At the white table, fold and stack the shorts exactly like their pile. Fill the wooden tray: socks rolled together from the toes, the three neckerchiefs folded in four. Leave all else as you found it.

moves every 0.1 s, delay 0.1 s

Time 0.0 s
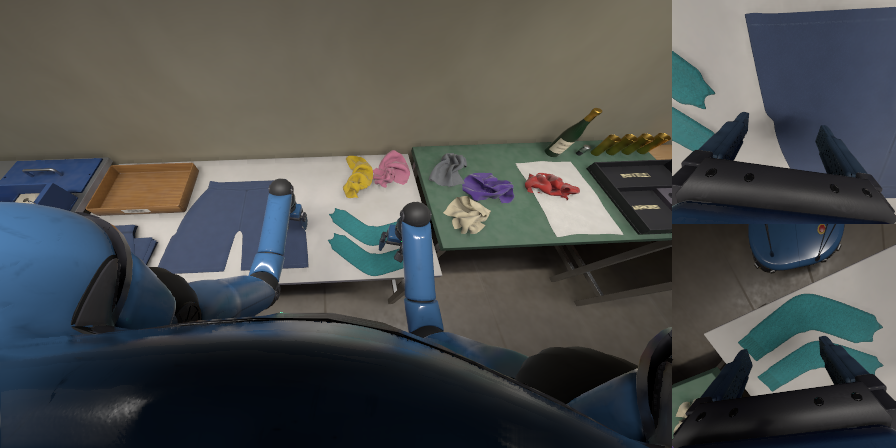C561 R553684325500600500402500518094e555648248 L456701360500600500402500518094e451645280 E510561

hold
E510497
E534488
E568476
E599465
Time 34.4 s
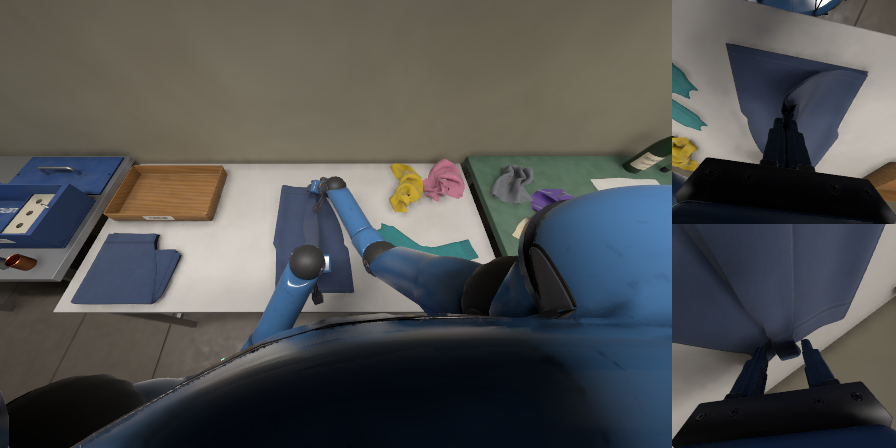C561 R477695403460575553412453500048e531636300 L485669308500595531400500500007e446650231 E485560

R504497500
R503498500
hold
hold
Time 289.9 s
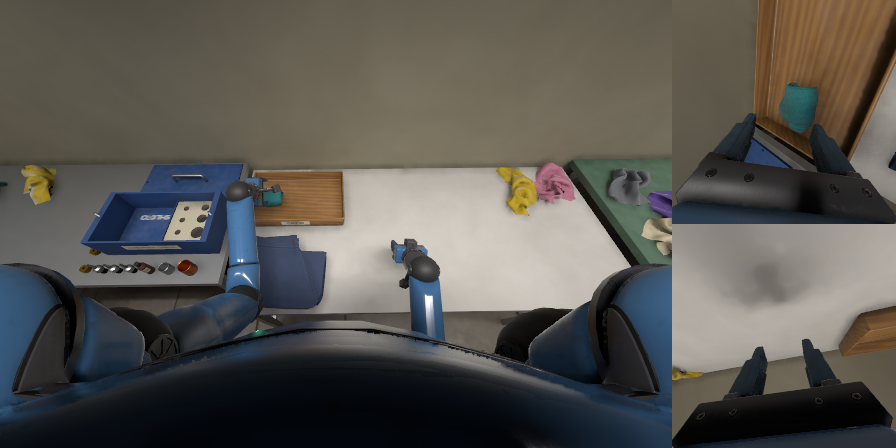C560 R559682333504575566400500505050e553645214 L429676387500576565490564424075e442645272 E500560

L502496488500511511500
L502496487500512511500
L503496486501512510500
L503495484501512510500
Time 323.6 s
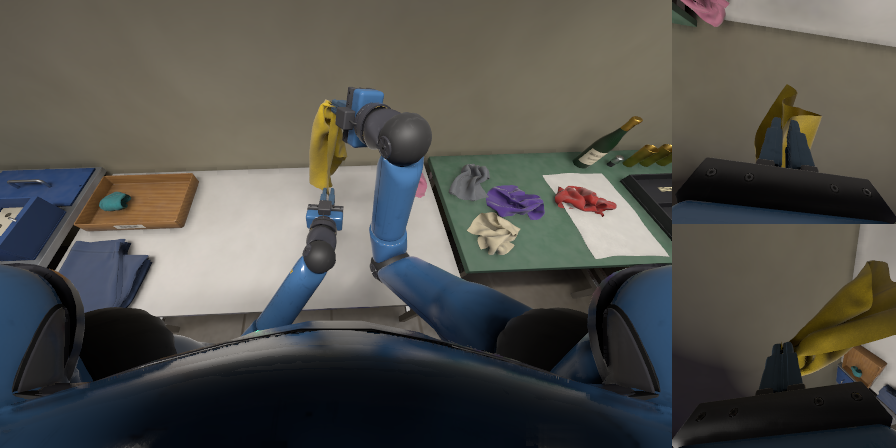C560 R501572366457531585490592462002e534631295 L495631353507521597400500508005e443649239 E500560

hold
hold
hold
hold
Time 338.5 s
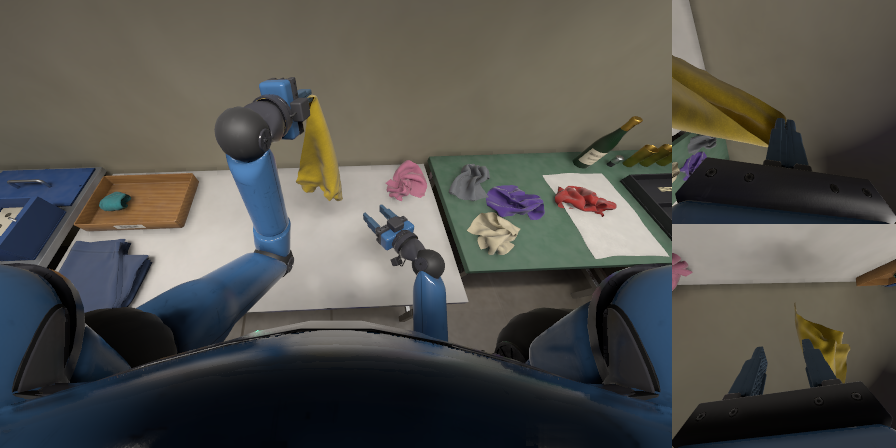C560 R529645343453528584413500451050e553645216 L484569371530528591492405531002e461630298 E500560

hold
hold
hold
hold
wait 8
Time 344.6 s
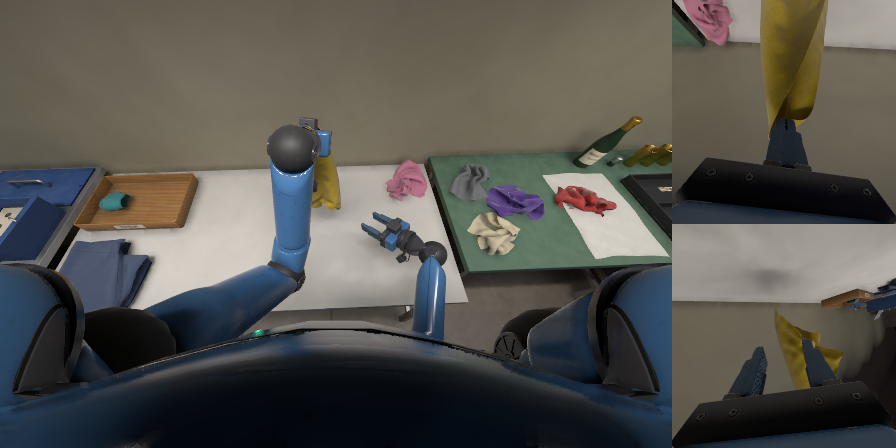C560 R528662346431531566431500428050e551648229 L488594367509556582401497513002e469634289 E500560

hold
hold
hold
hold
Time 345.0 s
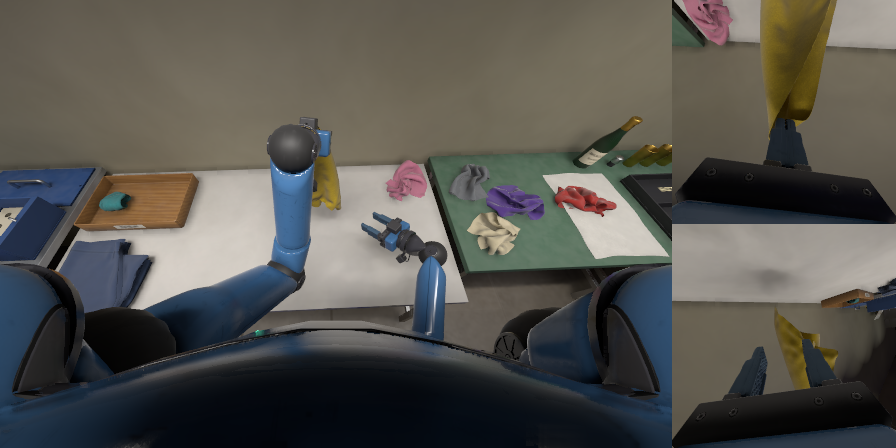C560 R528662346431531566431500428050e551648229 L488594367509556582401497513002e469634289 E500560

hold
hold
hold
hold
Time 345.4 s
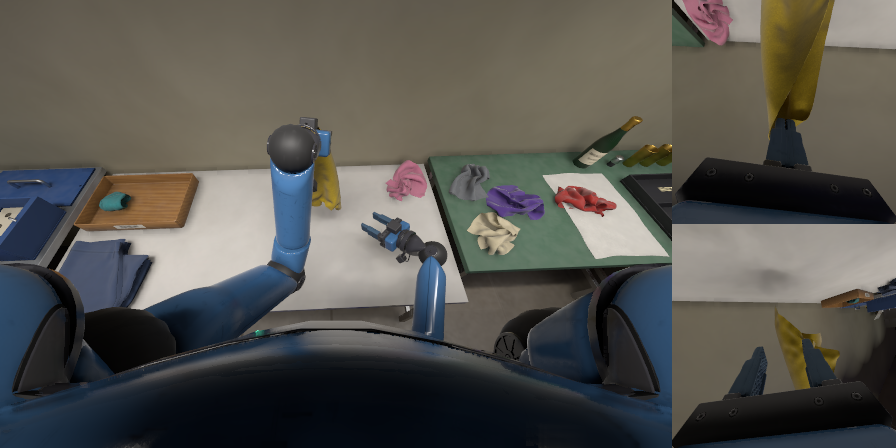C560 R528662346431531566431500428050e551648229 L488594367509556582401497513002e469634289 E500560

hold
hold
hold
hold
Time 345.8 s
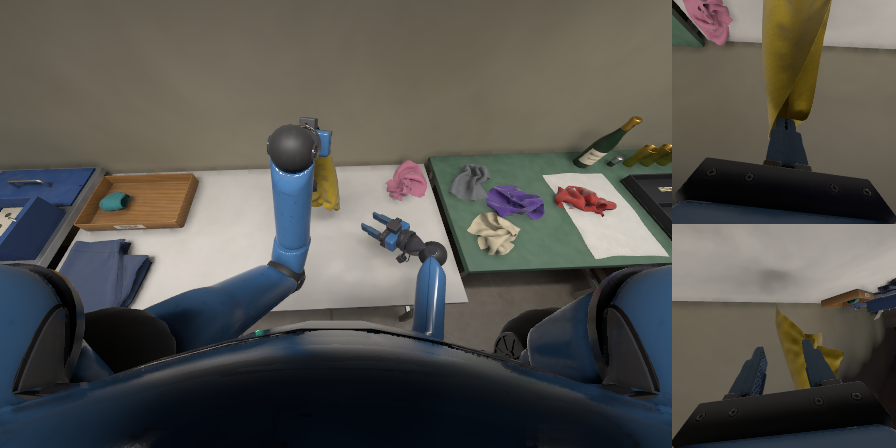C560 R528662346431531566431500428050e551648229 L488594367509556582401497513002e469634289 E500560

hold
hold
hold
hold
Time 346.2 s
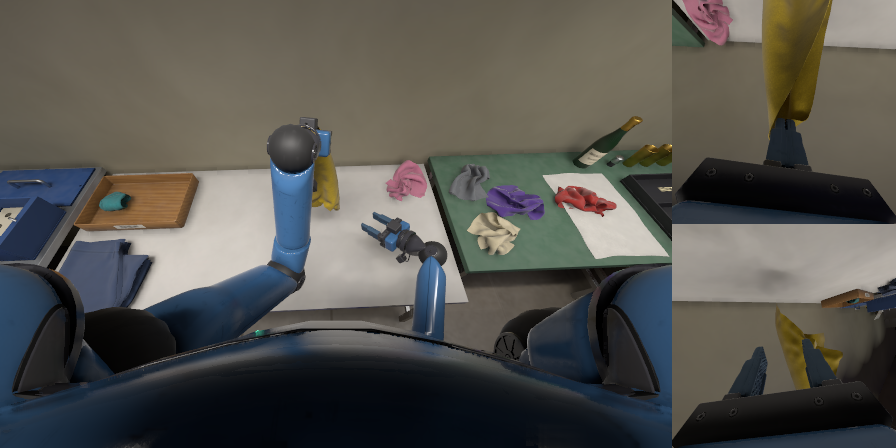C560 R528662346431531566431500428050e551648229 L488594367509556582401497513002e469634289 E500560

hold
hold
hold
hold
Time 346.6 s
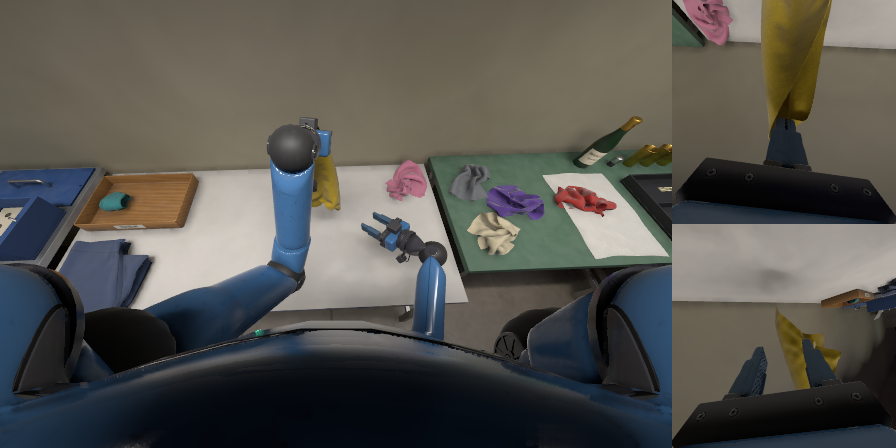C560 R528662346431531566431500428050e551648229 L488594367509556582401497513002e469634289 E500560

hold
hold
hold
hold
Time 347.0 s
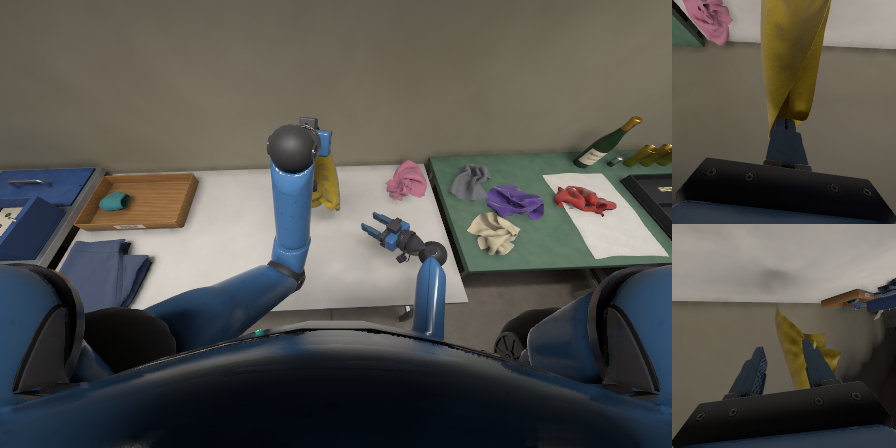C560 R528662346431531566431500428050e551648229 L488594367509556582401497513002e469634289 E500560

hold
L500500500501496495500
L499499500502492491500
L499499500502491490500
L499499500502491490500
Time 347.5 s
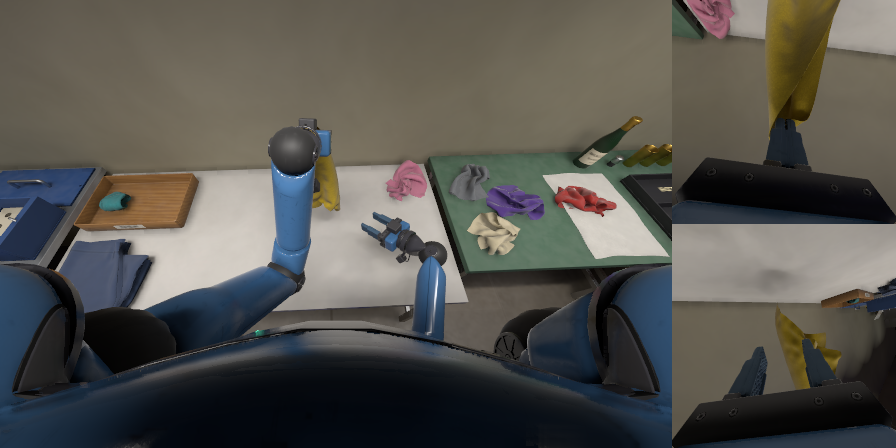C560 R528662346431531566431500428050e551648229 L488594367507554584400505505002e469635288 E500560

L498499500502491490500
L498499501502491489500
L498499501502491489500
L498500501502491490500
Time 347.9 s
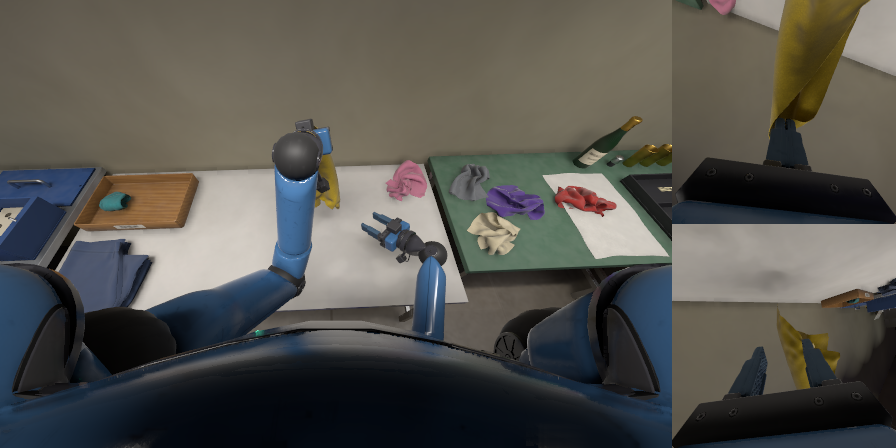C560 R528662346431531566431500428050e551648229 L487593368504551586403521492002e469636286 E500560

L498499501502491490500
L499499500502491490500
L498499500502491490500
L498499501502491490500
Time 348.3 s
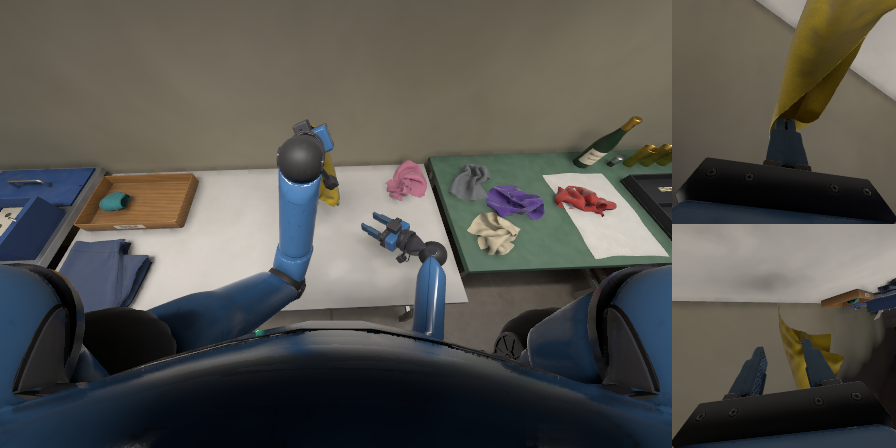C560 R528662346431531566431500428050e551648229 L487593368500548588409536480002e469636285 E500560

L498499501502491490500
L498499501502491490500
L497499501502491490500
L497499501502491490500
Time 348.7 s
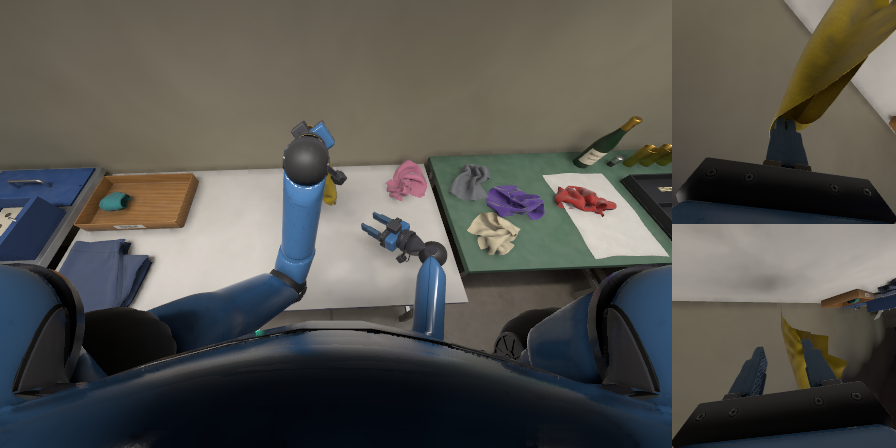C560 R528662346431531566431500428050e551648229 L486593368495546589419550469002e470636284 E500560

L498499500502491489500
L498499500502491489500
L498499501501491490500
L497499501501491490500
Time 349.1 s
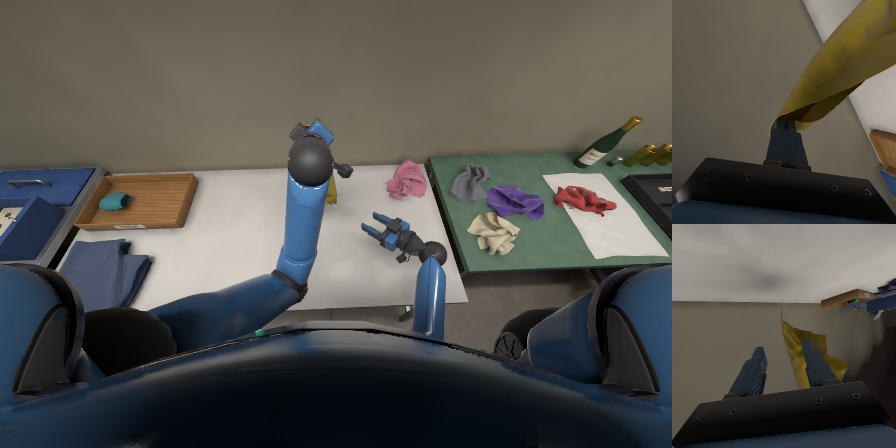C560 R528662346431531566431500428050e551648229 L485592369490545589433563461002e471636284 E500560

L497499501502491490500
L497498501502490490500
L498498501502490490500
L498499501502491490500
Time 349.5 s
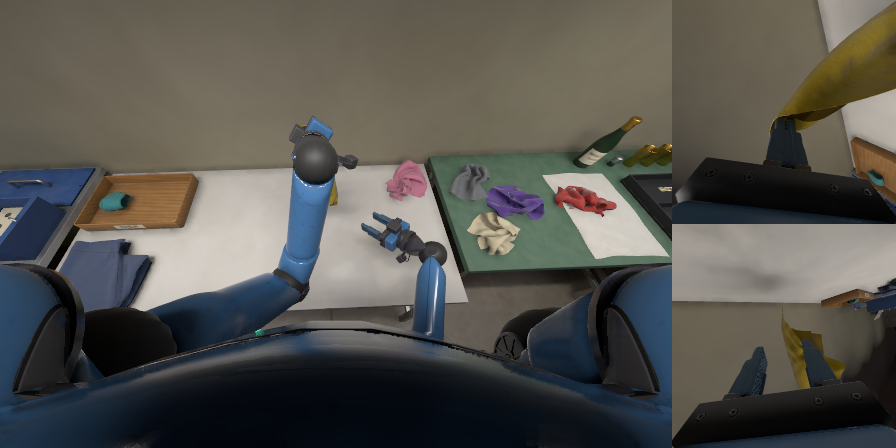C560 R528662346431531566431500428050e551648229 L483592369484545588450573453002e473635285 E500560

L498499501502491490500
L498499501502491490500
L498499500502491490500
L498499500502491490500
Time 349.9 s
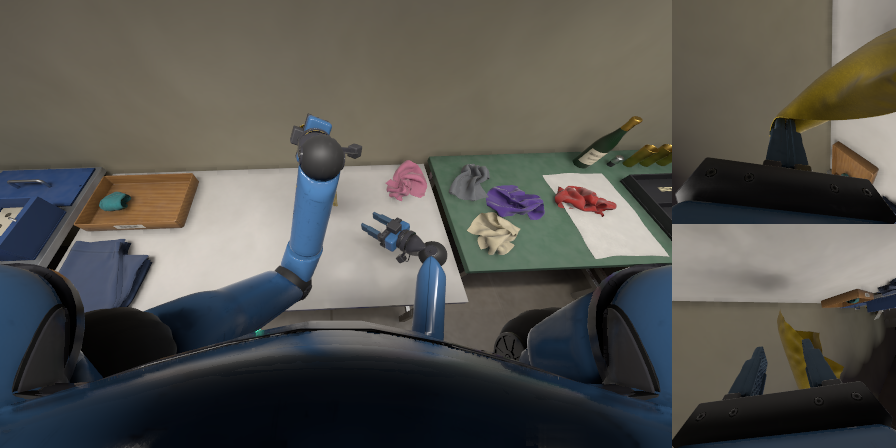C560 R528662346431531566431500428050e551648229 L482592370478545587469581450002e474634285 E500560

L498499501502491490500
L498499501502491490500
L498499501501491490500
L498499500501491489500
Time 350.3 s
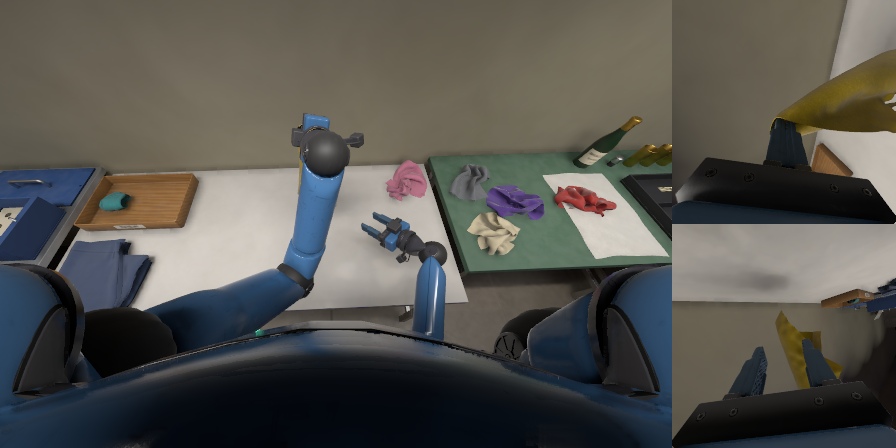C560 R528662346431531566431500428050e551648229 L482591370474546585488586450002e475633287 E500560

L498499500502491489500
L498499501502491490500
L499499500502491490500
L499500500502491491500
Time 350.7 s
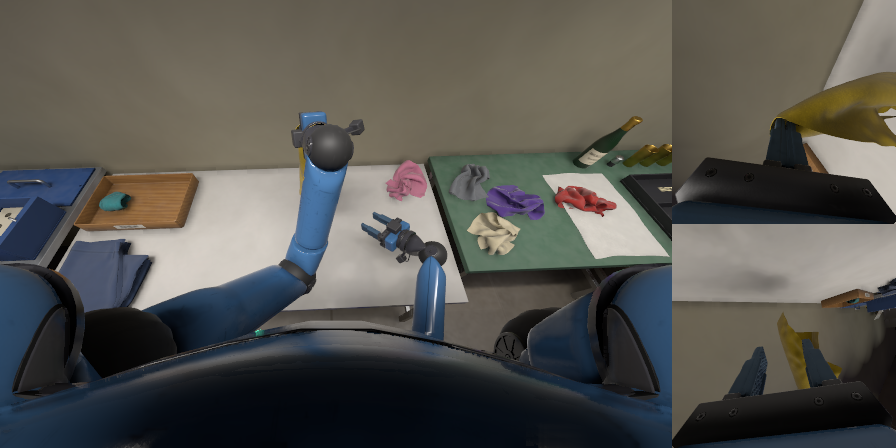C560 R528662346431531566431500428050e551648229 L481591371470549582509587452002e477631289 E500560

L500500500501495494500
L500499500
hold
hold
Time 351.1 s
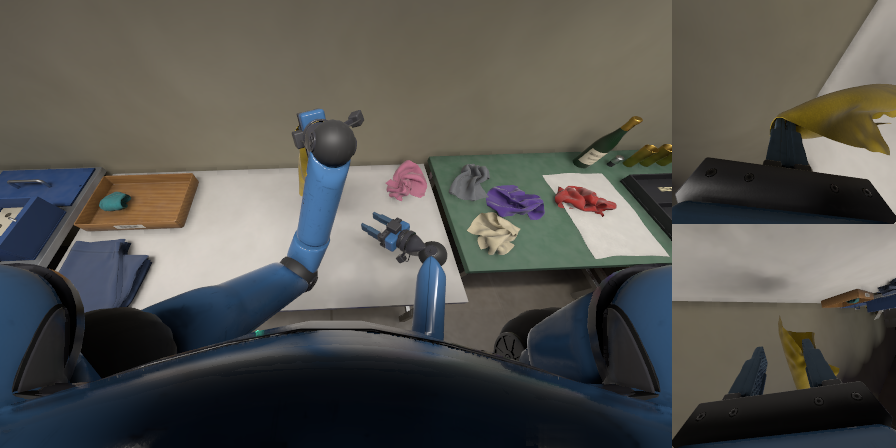C560 R528662346431531566431500428050e551648229 L481591371468550581519587454002e477631289 E500560

hold
hold
hold
hold
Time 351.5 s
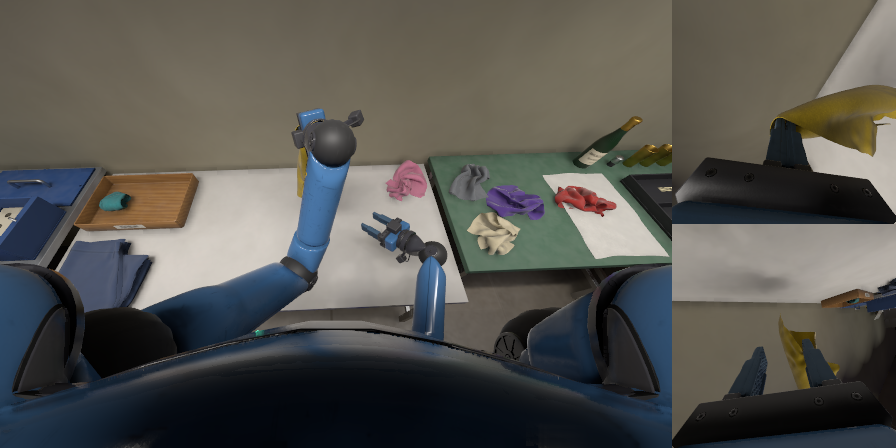C560 R528662346431531566431500428050e551648229 L481591371468550581518587454002e477631289 E500560

hold
hold
hold
hold
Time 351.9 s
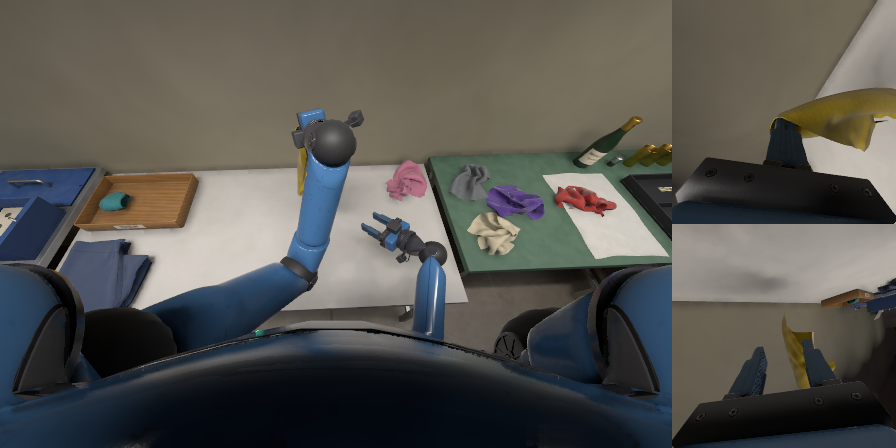C560 R528662346431531566431500428050e551648229 L481591371468550581518587454002e477631289 E500560

hold
hold
hold
hold
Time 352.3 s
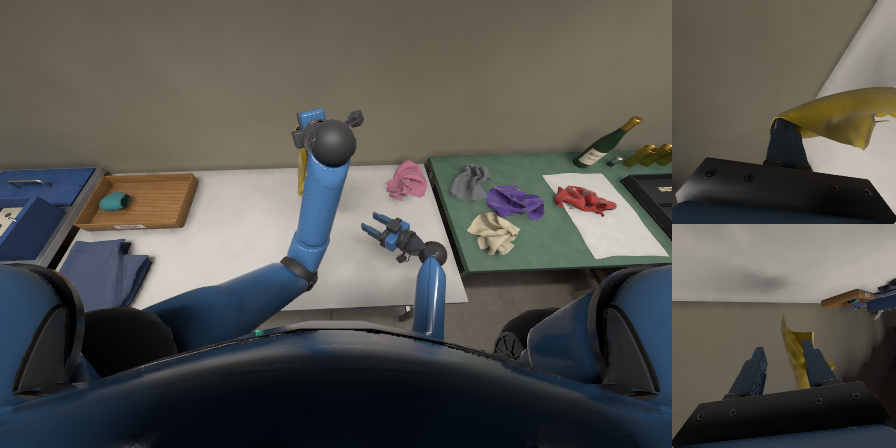C560 R528662346431531566431500428050e551648229 L481591371468550581518587453002e477631289 E500560

hold
hold
hold
hold
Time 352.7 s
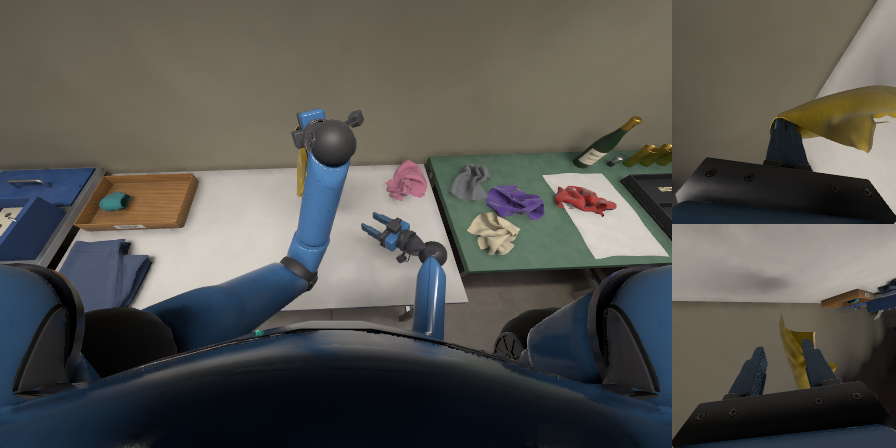C560 R528662346431531566431500428050e551648229 L481591371468550581518587454002e477631289 E500560

hold
hold
hold
hold
hold
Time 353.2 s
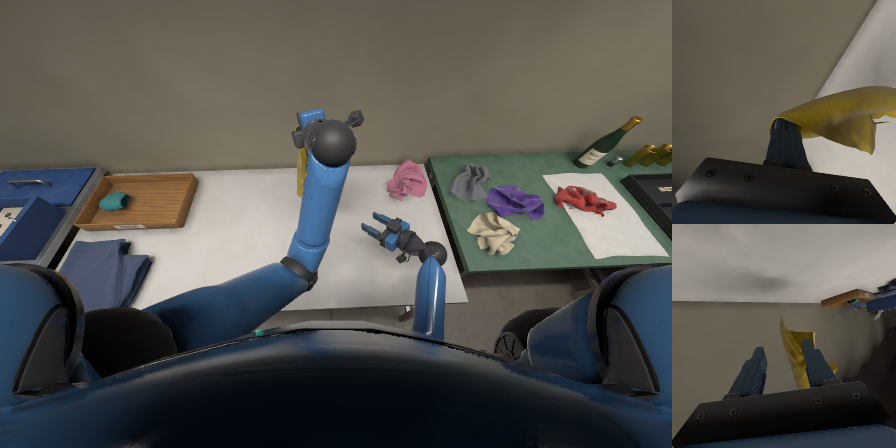C560 R528662346431531566431500428050e551648229 L481591371468550581518587454002e477631289 E500560

hold
hold
hold
hold
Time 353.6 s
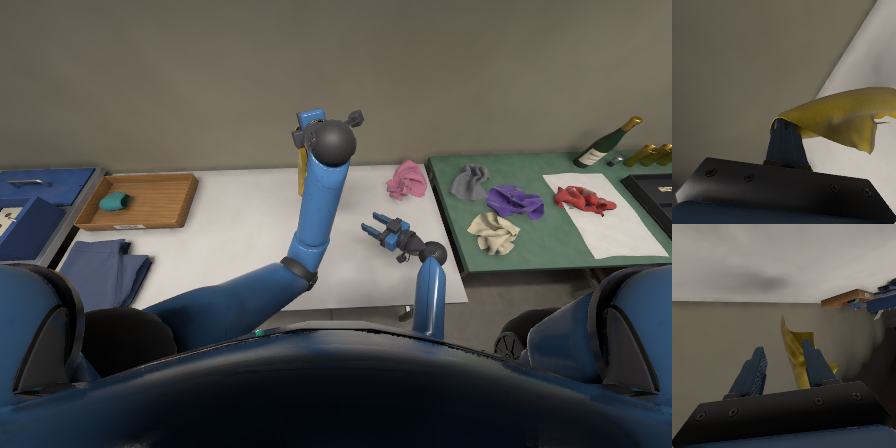C560 R528662346431531566431500428050e551648229 L481591371468550581518587454002e477631289 E500560

hold
hold
hold
hold
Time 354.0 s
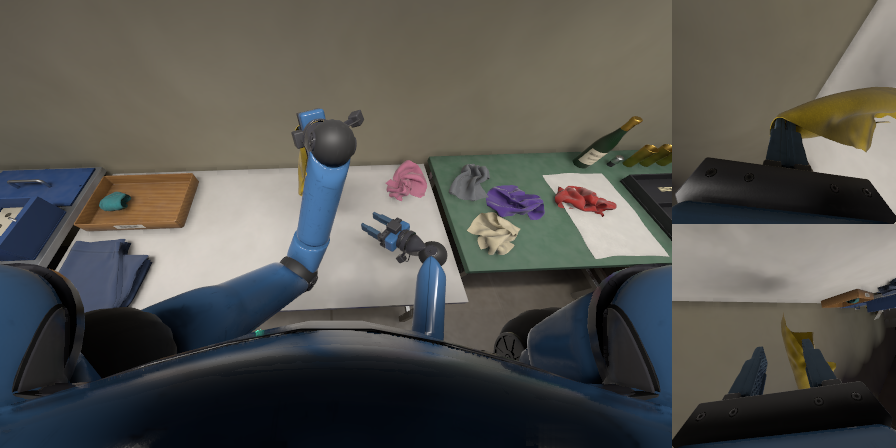C560 R528662346431531566431500428050e551648229 L481591371468550581518587454002e477631289 E500560

hold
hold
hold
hold
hold
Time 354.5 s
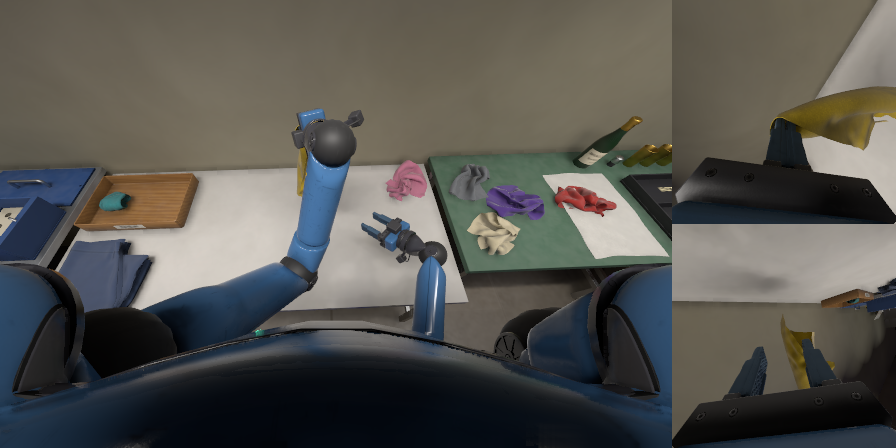C560 R528662346431531566431500428050e551648229 L481591371468550581518587454002e477631289 E500560

hold
hold
hold
hold
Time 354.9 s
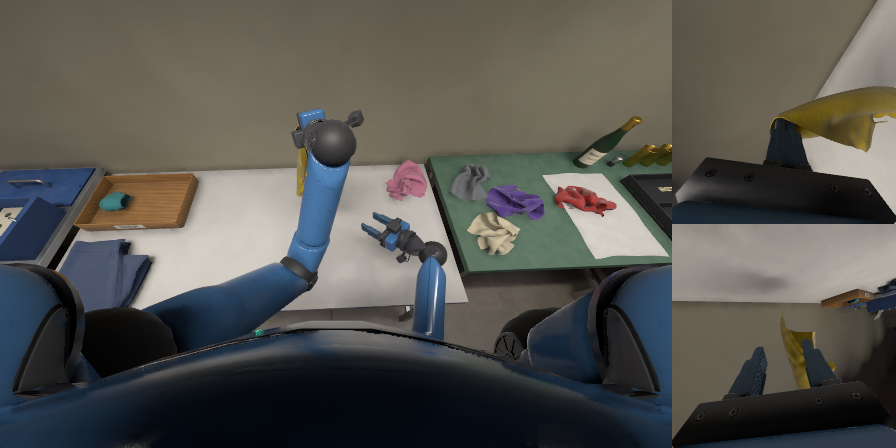C560 R528662346431531566431500428050e551648229 L481591371468550581518587453002e477631289 E500560

hold
hold
hold
hold
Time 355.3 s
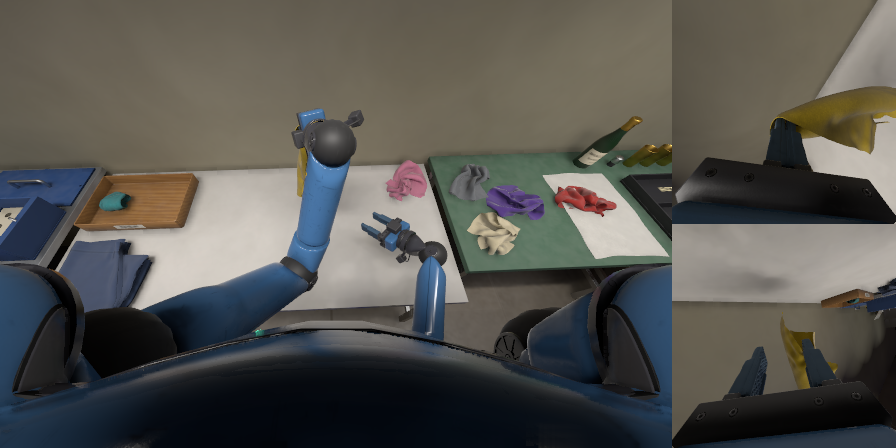C560 R528662346431531566431500428050e551648229 L481591371468550581518587454002e477631289 E500560

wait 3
R492499502500499500497
R484499505501498501500
R478499507502498502500
R474498508
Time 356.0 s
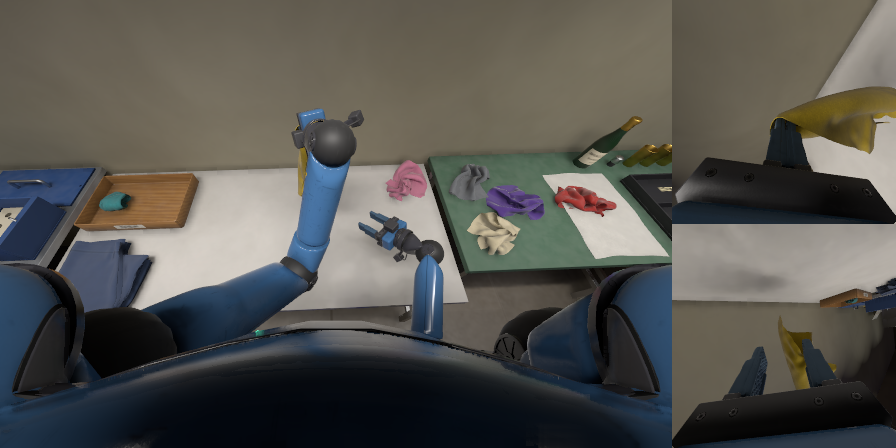C560 R523662347430530565432500427050e553649231 L481591371468550581518587454002e477631290 E500560

R472497509501498501500
R470497510501498501496
R469497510501498502500
R468497510502498502500
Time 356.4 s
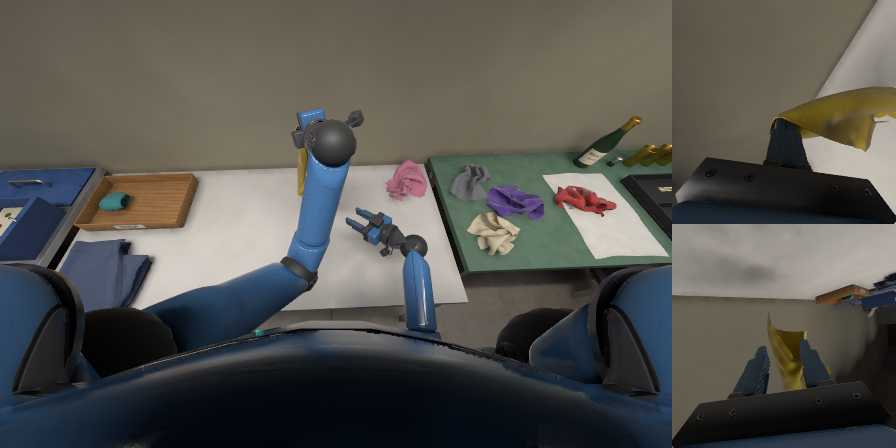C560 R510661351428527564434500425043e555649235 L481591371468550581518587454002e477631289 E500560

R468498510
R469497510501499501496
R471497509501498502500
R474498509501498502500
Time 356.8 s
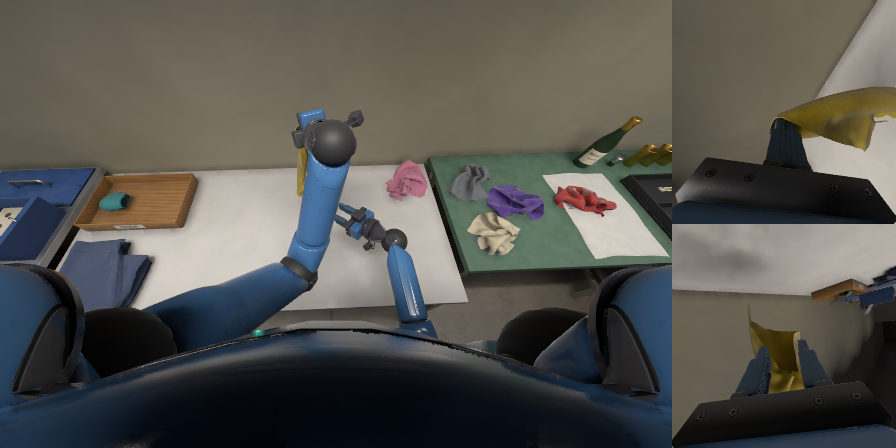C560 R497660356426524562436500423039e555650242 L481591371468550581518587454002e477631289 E500560

R478498508501498502500
R482498506502499501500
R489499503
hold
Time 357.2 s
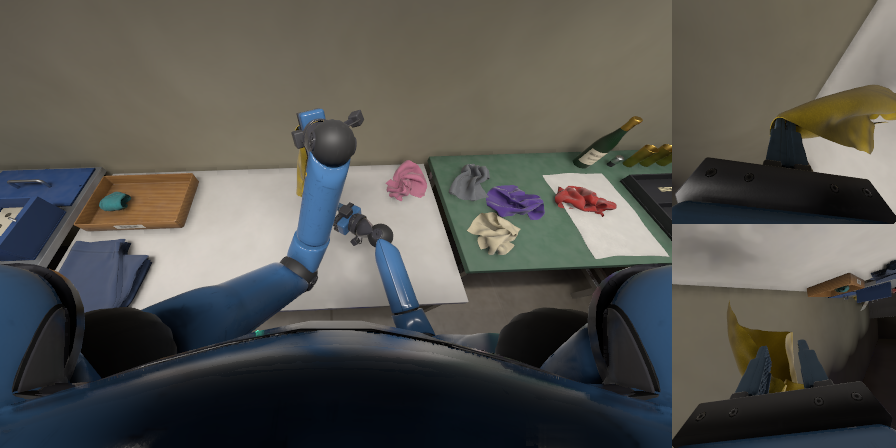C560 R487660359424521561437500422039e553650246 L481591371468550581518587453002e477631289 E500560

hold
hold
hold
hold
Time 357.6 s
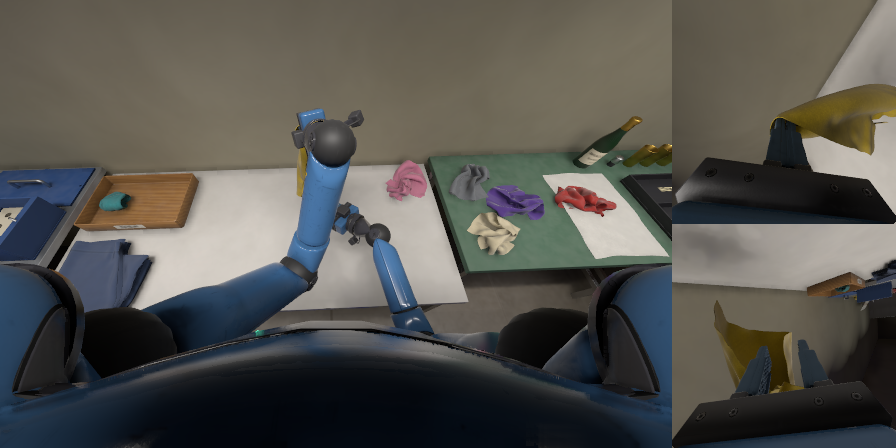C560 R487660359424521561437501422039e553650246 L481591371468550581518587454002e477631290 E500560

R501500500
hold
hold
hold
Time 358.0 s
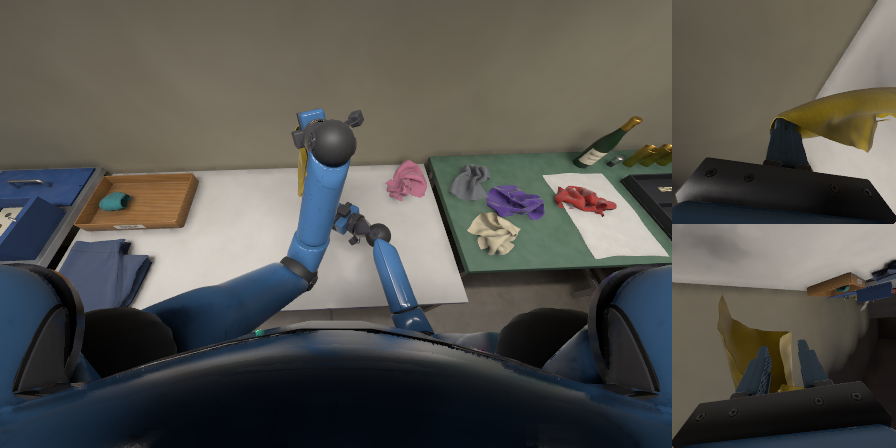C560 R487660359424521561437501422039e553650246 L481591371468550581518587453002e477631289 E500560

hold
hold
hold
hold
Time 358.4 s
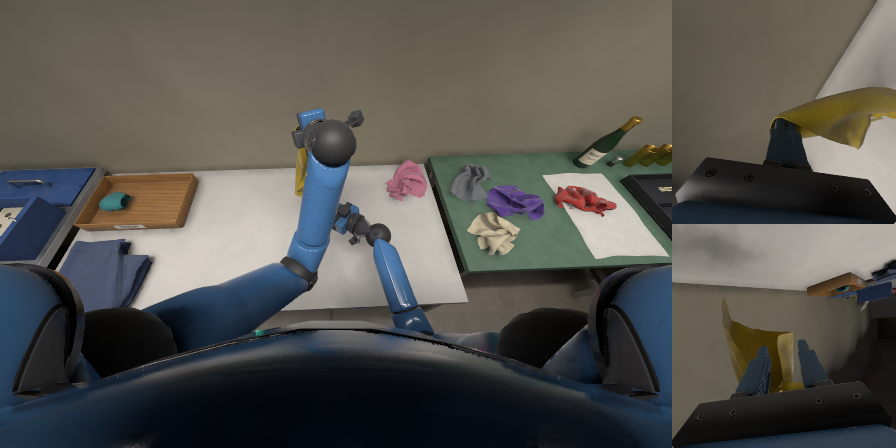C560 R487660359424521561437501422039e553650246 L481591371468550581518587453002e477631289 E500560

hold
hold
hold
hold
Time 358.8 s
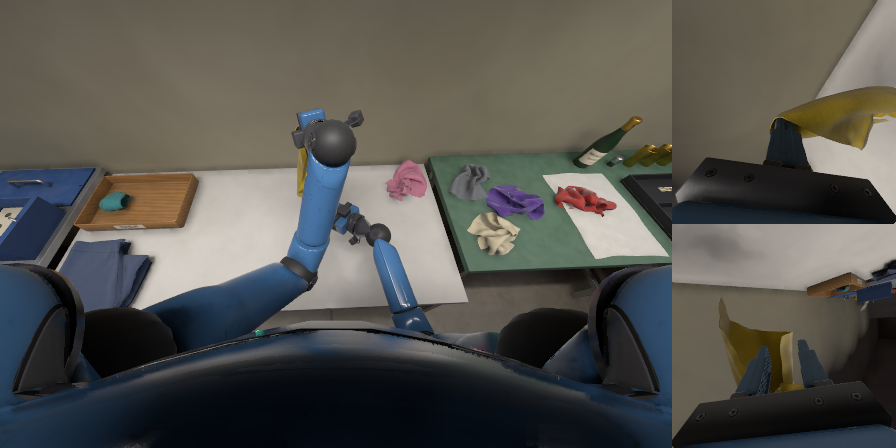C560 R487660359424521561437501422039e553650246 L481591371468550581518587454002e477631289 E500560

hold
hold
hold
hold
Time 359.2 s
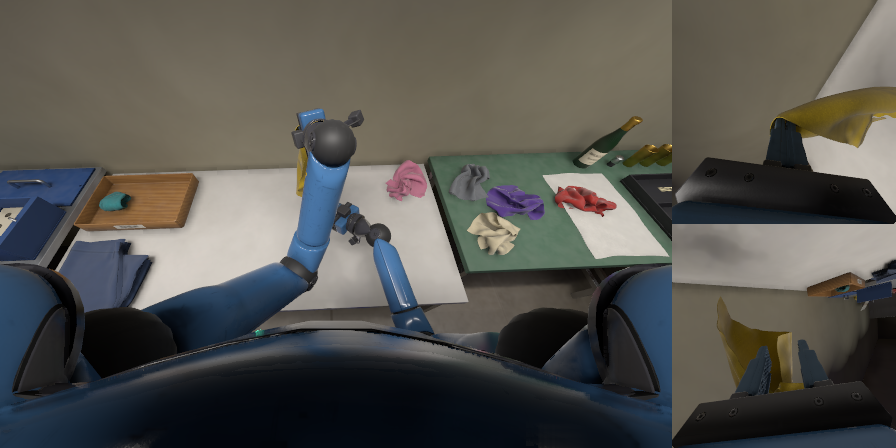C560 R487660359424521561437501422039e553650246 L481591371468550581518587453002e477631289 E500560

hold
hold
hold
hold
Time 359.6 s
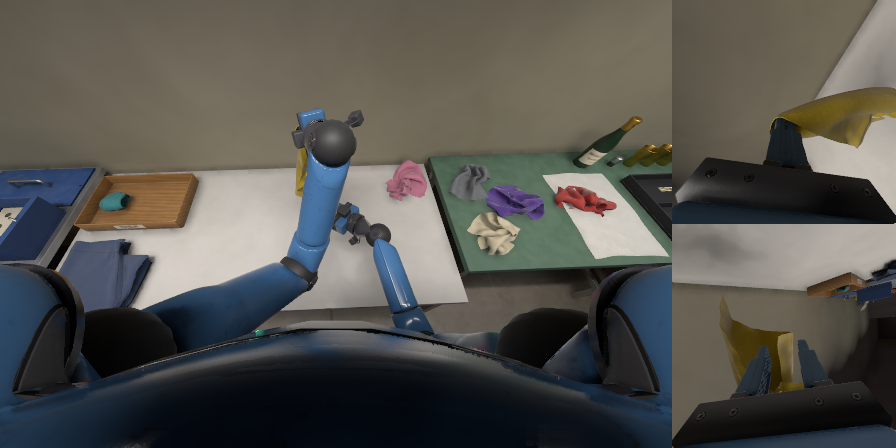C560 R487660359424521561437501422039e553650246 L481591371468550581518587453002e477631289 E500560

hold
hold
hold
R497500502500499500497
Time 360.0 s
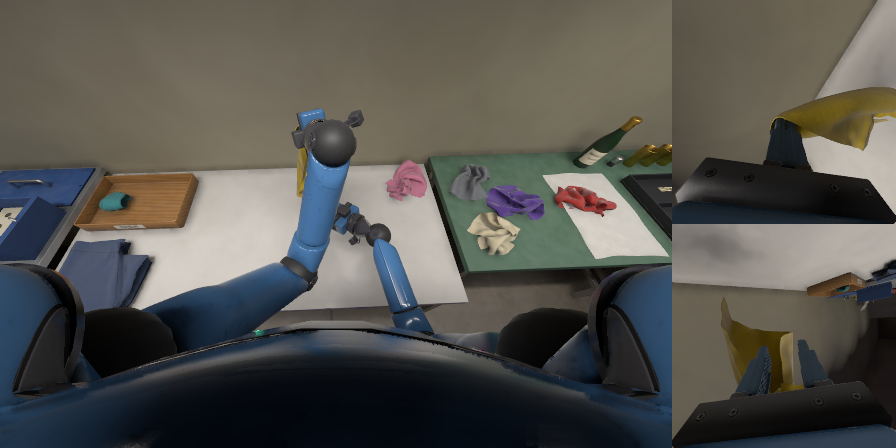C560 R487660359424521561437501422039e553650246 L481591371468550581518587453002e477631289 E500560

R494501504
R492502506
R491502507
R490502508
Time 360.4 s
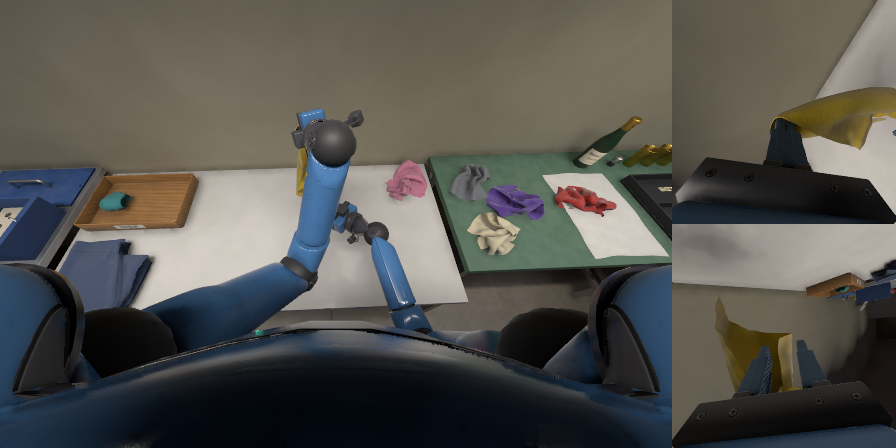C560 R485660361423521561438500422036e552649250 L481591371468550581518587454002e477631289 E500560

R489502508
R490502508
R491503507
R492502507500501500497
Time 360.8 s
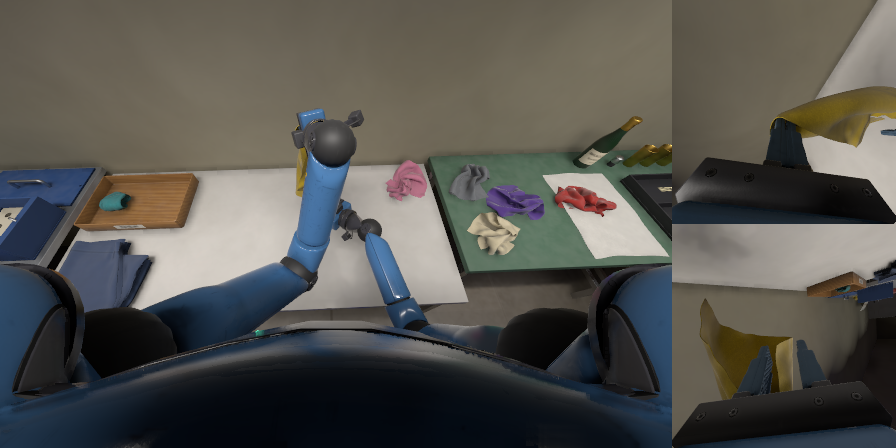C560 R480662365423521561438500422036e551649254 L481591371468550581518587454002e477631289 E500560

R493502505
R496501502
hold
hold
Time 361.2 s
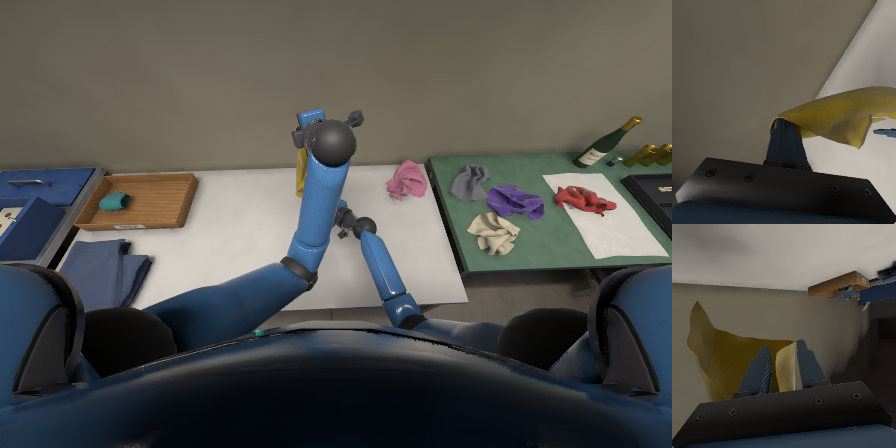C560 R478662367424521561437500422034e550649256 L481591371468550581518587453002e477631289 E500560

R500499500500499500492
hold
hold
hold
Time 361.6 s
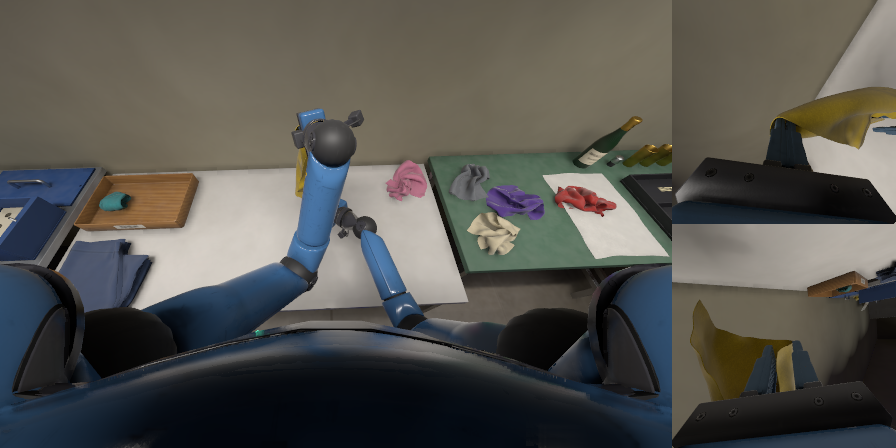C560 R478662367423521561438500422025e550649256 L481591371468550581518587454002e477631289 E500560

R500500500500500500492
hold
hold
hold
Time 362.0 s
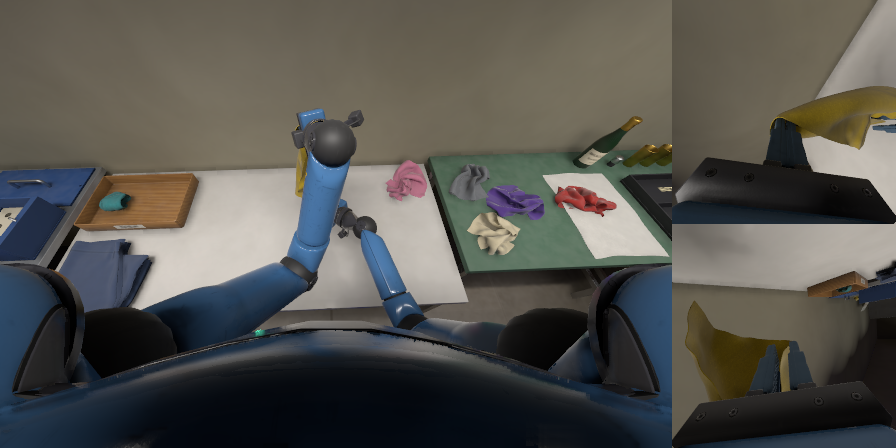C560 R478662367423521561438500422017e550648256 L481591371468550581518587454002e477631289 E500560

R500500500500500500492
hold
hold
R500499499
R500499499500500500495
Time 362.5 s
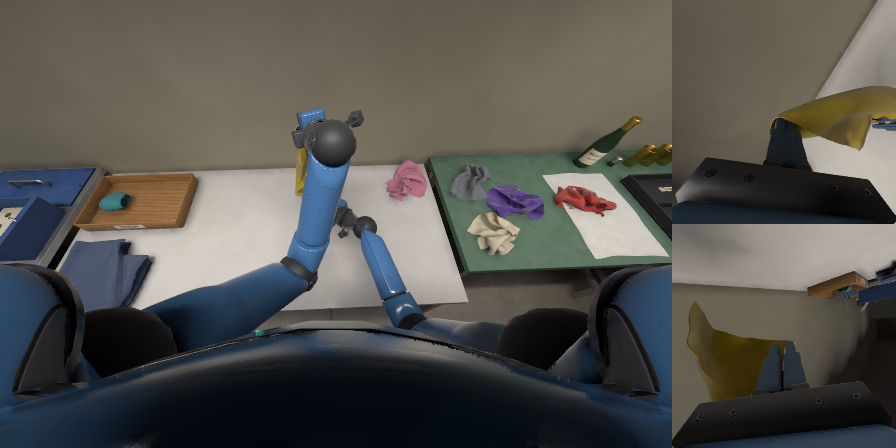C560 R478662367423521561438500422008e550649256 L481591371468550581518587453002e477631289 E500560

hold
R500500500
hold
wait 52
R501499500501501498500 L500500500499504506500
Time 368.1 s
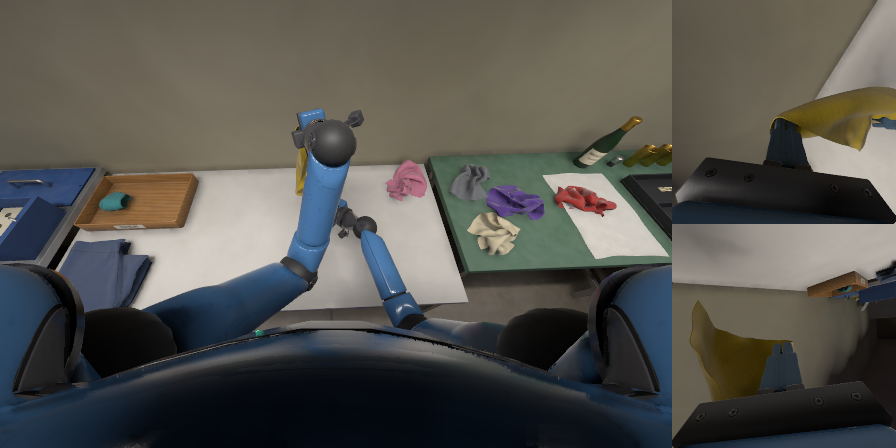C560 R478662367423521561438500422002e550649256 L481591371468550581518587453002e477631289 E500560

R502499500502501497500 L499499500498509511500
R503499500502501496500 L499499499497511513500
R504498500502501496500 L498500499496511513500
R505497500502501496500 L497500499497511514500
